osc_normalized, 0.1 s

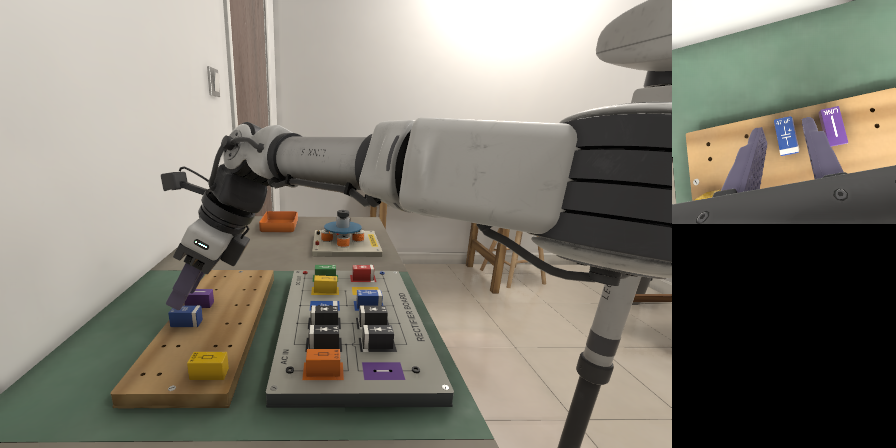R 889 -24 73, 51 -1 -86, -1 -100 0, 37. Base. Camera 690 415 307, -4 -96 -29, -100 3 1

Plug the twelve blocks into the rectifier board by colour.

[0.004, 0.000, -0.001, 0.000, 0.000, 0.000, 0.33, 0.000, 0.000, 0.000]
